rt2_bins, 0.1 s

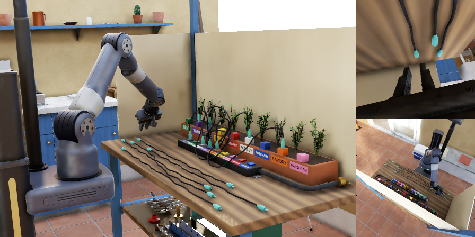R 484 419 80, -1 70 -72, -99 -8 -7, 20. Base. Camera -290 -1505 505, 44 88 -19, 89 -45 -4

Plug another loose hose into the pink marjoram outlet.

0 128 131 122 128 131 128 208 128 128 128
